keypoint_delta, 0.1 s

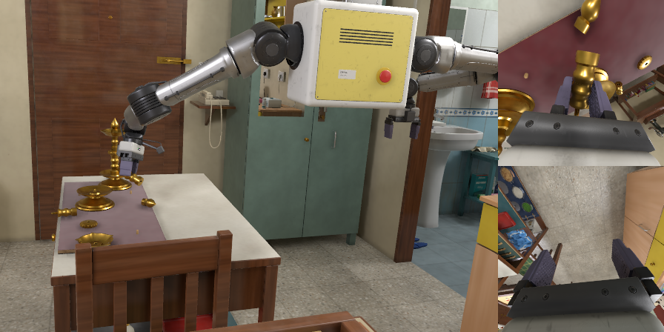R 575 271 1754, 0 100 0, 97 0 25, 94. L -393 443 1631, -7 95 -32, -22 -32 -92, 30. Base. Camera 560, 1 23 97, 100 -6 0

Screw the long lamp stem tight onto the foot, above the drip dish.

R500500500 L500486491453488510429472454 B500500500
